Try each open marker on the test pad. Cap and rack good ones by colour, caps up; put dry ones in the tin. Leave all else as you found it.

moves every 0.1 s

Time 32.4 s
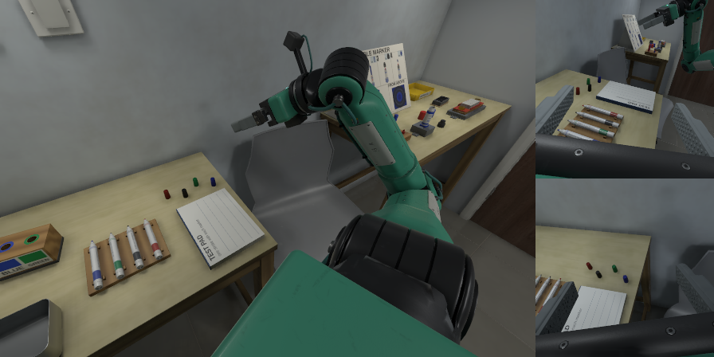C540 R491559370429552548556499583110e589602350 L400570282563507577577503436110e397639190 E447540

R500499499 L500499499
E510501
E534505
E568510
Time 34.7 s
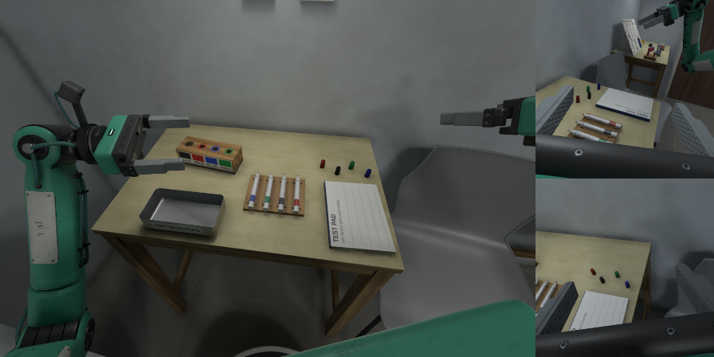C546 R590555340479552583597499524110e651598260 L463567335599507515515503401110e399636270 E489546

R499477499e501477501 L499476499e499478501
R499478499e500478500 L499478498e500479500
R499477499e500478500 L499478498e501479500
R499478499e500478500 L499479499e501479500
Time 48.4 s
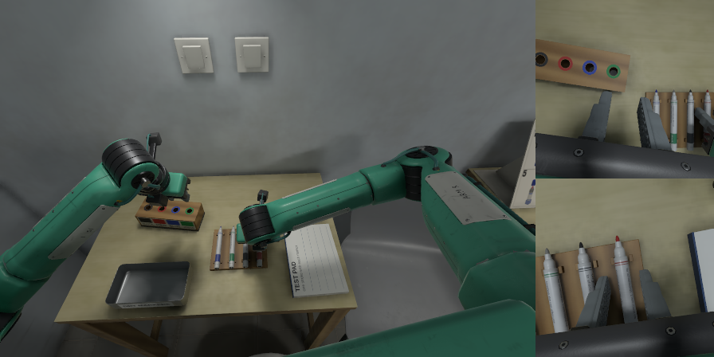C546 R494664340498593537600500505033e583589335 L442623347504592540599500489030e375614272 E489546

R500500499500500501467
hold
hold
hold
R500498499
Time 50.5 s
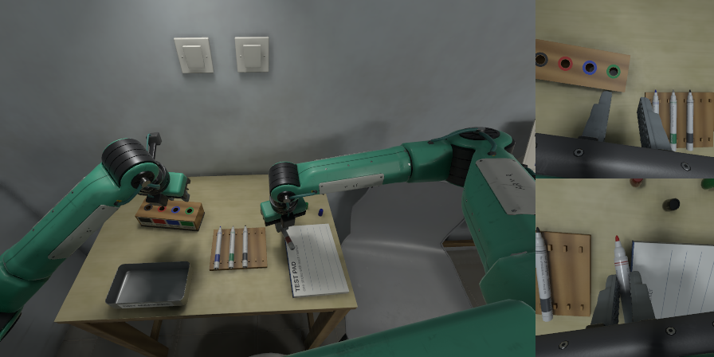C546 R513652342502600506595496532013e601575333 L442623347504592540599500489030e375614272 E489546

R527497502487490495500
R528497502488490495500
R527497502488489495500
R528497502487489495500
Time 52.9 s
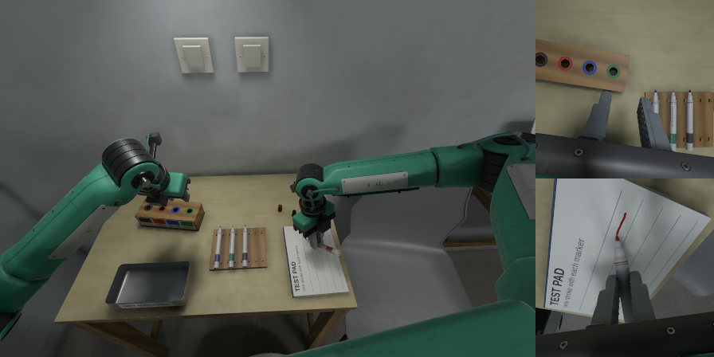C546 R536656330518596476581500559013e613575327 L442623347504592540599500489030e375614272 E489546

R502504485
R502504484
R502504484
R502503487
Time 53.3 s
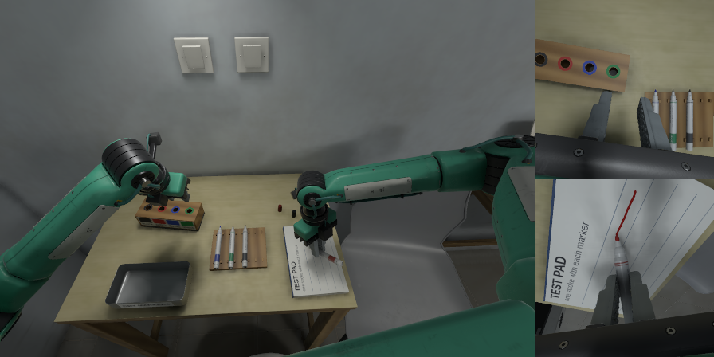C546 R537657325518595476581500559013e614576326 L442623347504592540599500489030e375614272 E489546

R501502490
R501502492
R501500492
R501495492
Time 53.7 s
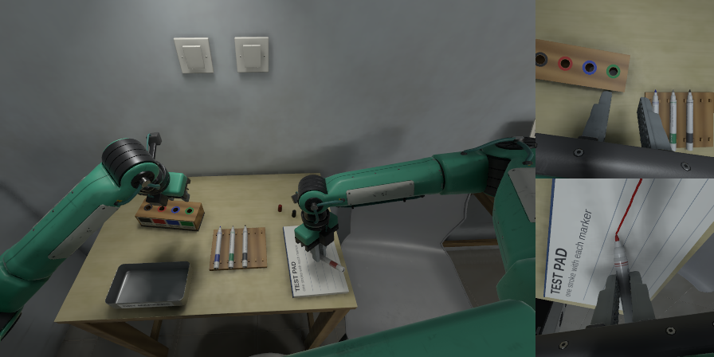C546 R537658322518595476581500559013e614576325 L442623347504592540599500489030e375614272 E489546

R500488494500499500500
R496485502504498503500
R492486509507497506500
R489488514510496508500
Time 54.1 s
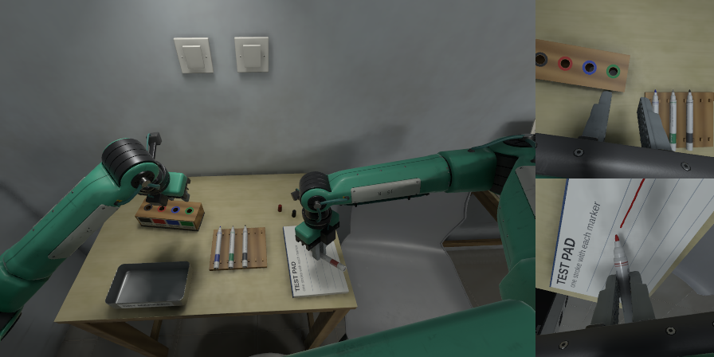C546 R535653322515597480579500561013e616574325 L442623347504592540599500489030e375614272 E489546

R488489516511495509500
R492493510508497506500
hold
R500499499
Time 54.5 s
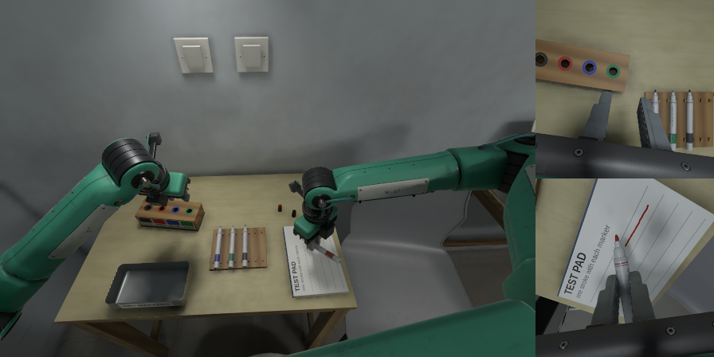C546 R532650327507599492576500565013e617572324 L442623347504592540599500489030e375614272 E489546

hold
R500498500500499501500
R500491505503495505500e509493495
R500484509505491510500e517489489
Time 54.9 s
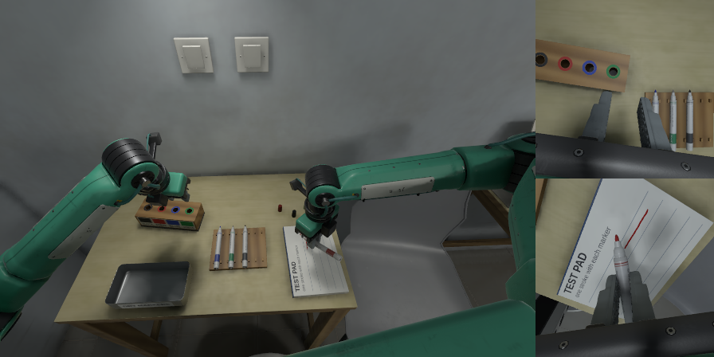C546 R532649328504600493574501567013e619571323 L442623347504592540599500489030e375614272 E489546

R501480511506490512500
R501479512506489512500
R500478513506489512500
R500479512506489512500 L503501500500501500500
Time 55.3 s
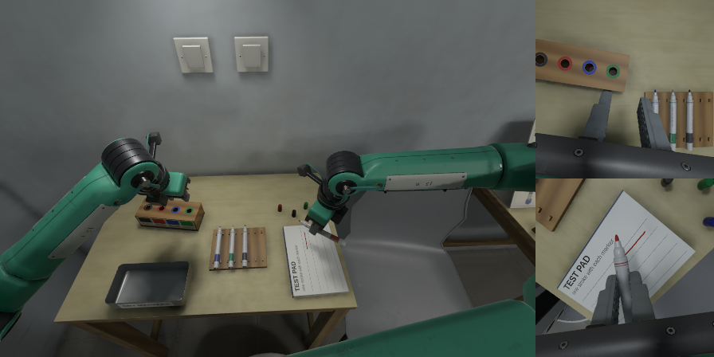C546 R532639334485599502560507580013e628567316 L442623347504592540599500489030e375614272 E488546

R500479511506489513500 L522507505500504500500e505492513
R501478511506489513500 L542515510500507500500e517494523
R501479511506490512500 L550518512499509501500
R500479511506489512500 L552519512499510500500
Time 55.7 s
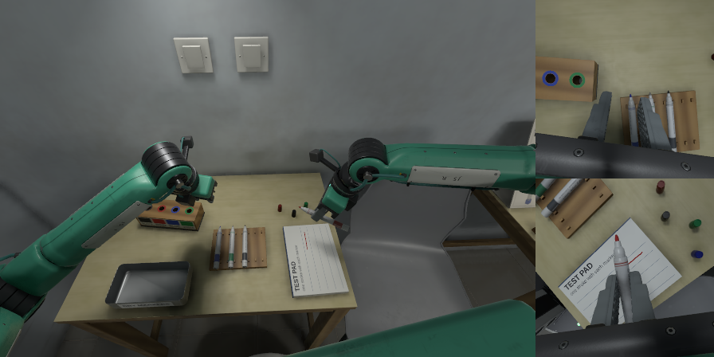C546 R532630339466594507544509589013e637565307 L459629352508592538598501478030e382613280 E489546

R500478511507489513500 L552518512499510500500
R500478510506489513500 L551518512500510500500
R500478510506489512500 L552518512500510500500
R500478510506489512500 L551519512499509500500
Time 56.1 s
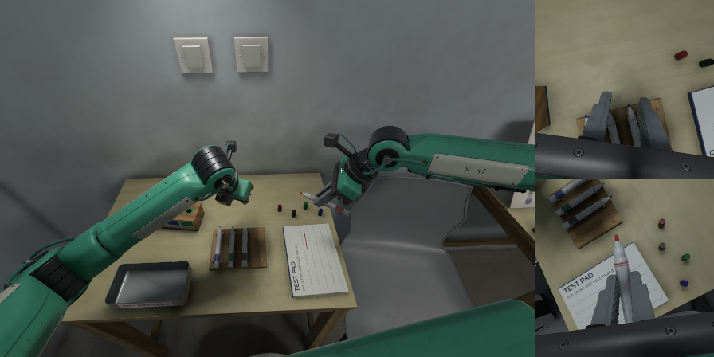C546 R533622343450586508529508595013e643564299 L479637357512593536594501466030e397616290 E489546

R500477510506489512500 L551519512499509500500
R500477510506489512500 L551519512500510499500
R499477509506489512500 L551518512500510499500e542503512
R499479508506490512500 L547517511499509500500
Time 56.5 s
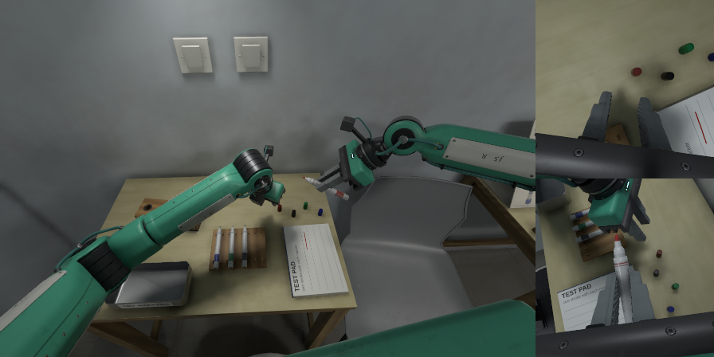C546 R533612348435575506512503599013e646564294 L501645362517593532588500453030e415617296 E488546

R500486505504494508500 L530510506
L510502501501502499500
hold
hold
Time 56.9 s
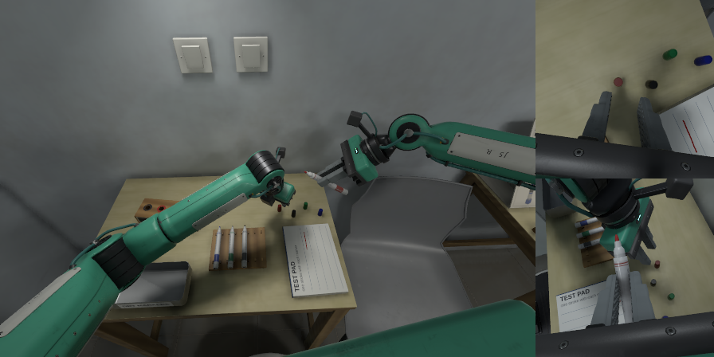C546 R533609349429570505507500600013e646564293 L509648364519593531586500448030e421616298 E488546

hold
hold
L499519507
L499536514
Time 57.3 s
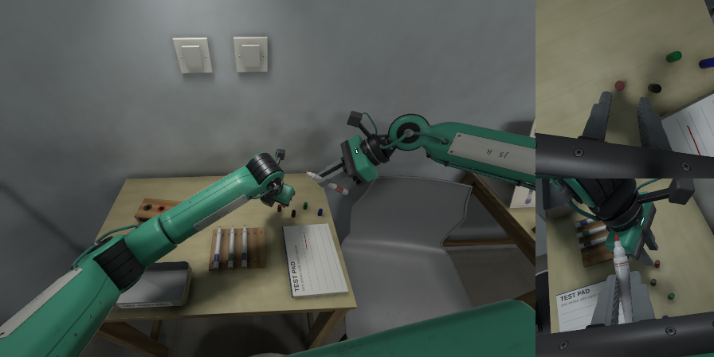C546 R533609349429570505507500600013e646564293 L508654366519593531586500449030e422617298 E488546

L500534512499499500500
L501521507
L502514504
L502512503
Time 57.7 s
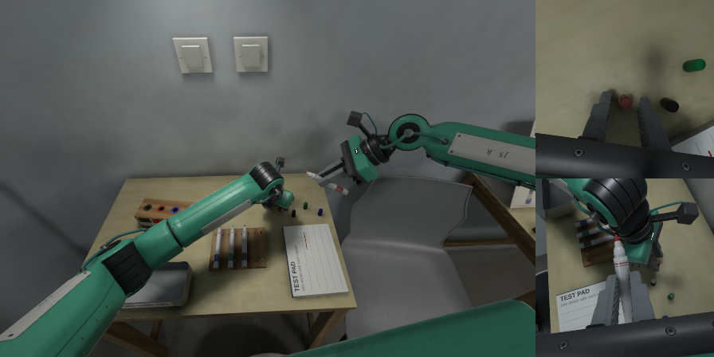C546 R533609349429570505507500600013e646564293 L509663370518593531586500449030e425619296 E489546

L501507502
hold
hold
L500499498501500500470
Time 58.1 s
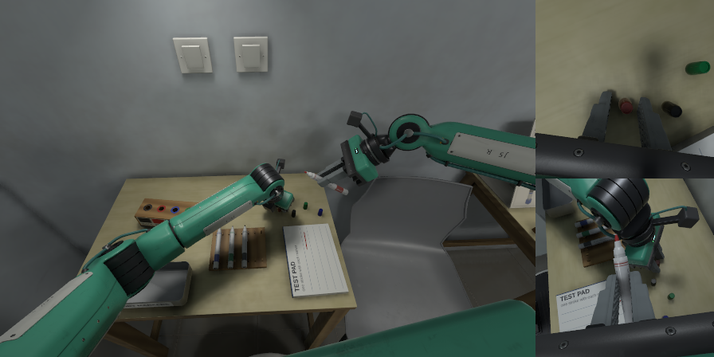C546 R533609349429570505507500600013e646564293 L510665370518593531586500449029e426620296 E489546

hold
L499499499
hold
L499495499
L499479498500500498500
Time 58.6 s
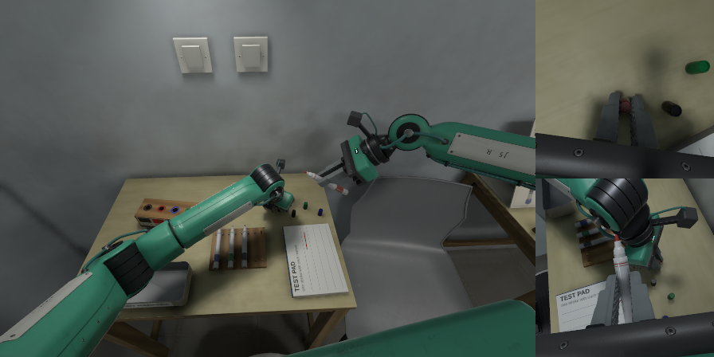C546 R533609349429570505507500600013e646564293 L510664370518593531586500449013e425620296 E489546

L499462496500500496500
L499458492499500491500
L500462489499500486500e485505493
L499466487499500483500
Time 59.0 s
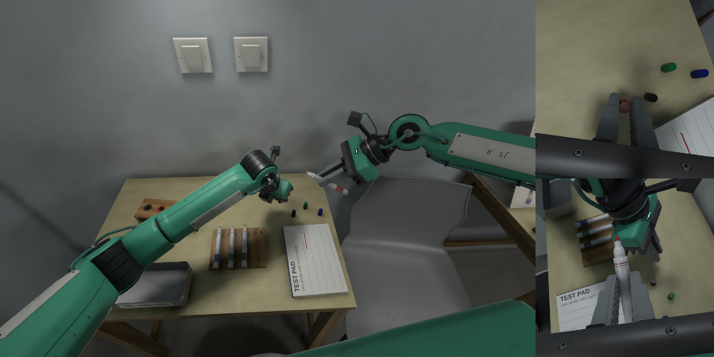C546 R533609349429570505507500600013e646564293 L510649368530590531585489449013e420618296 E489546

L499466486498501482500
L499465487498501482500
L500465487499500482500
L499465486499500482500
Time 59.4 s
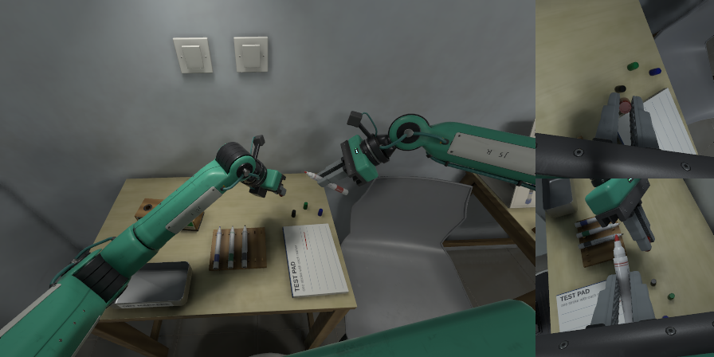C546 R533609349429570505507500600013e647564293 L510634362553580529579466450013e413622291 E489546

L499465486499500483500
L499464487499500483500
L499465486499500482500
L498465487499500482500
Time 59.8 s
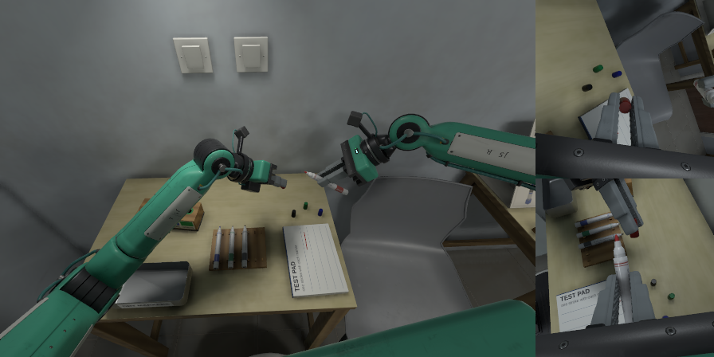C546 R533609349429570505507500600013e647564293 L510619357572564528568446450013e409626286 E489546

L498464486499500482500e500512487
L498463486499501482500e503512488
L498464486499501482500
L498464487499500482500
